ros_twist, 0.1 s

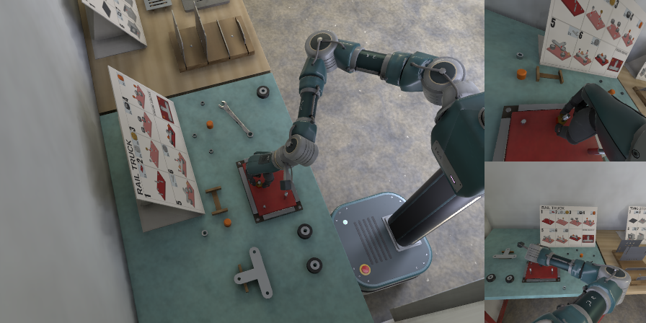R 549 -163 36, 8 13 -99, 85 -52 0, 10, tips 15 24 124, 16 54 126, 6 44 65, -10 42 58, -22 41 53. Base. Camera 730 291 1245, -12 -40 -91, -96 29 0

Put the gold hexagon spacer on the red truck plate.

twist: {linear: {x: 0.000, y: 0.001, z: -0.015}, angular: {x: 0.00, y: 0.00, z: 0.00}}
gripper: {position: 0.000}
thumb: {thumb_x: 0.000, thumb_y: 0.000, thumb_z: 0.000}
index: {index_x: 0.000, index_y: 0.000, index_z: 0.000}
middle: {middle_x: 0.000, middle_y: 0.000, middle_z: 0.000}
ring: {ring_x: 0.000, ring_y: 0.000, ring_z: 0.000}
little: {little_x: 0.000, little_y: 0.000, little_z: 0.000}
cmd_vel: {linear: {x: 0.000, y: 0.000}, angular: {z: 0.00}}
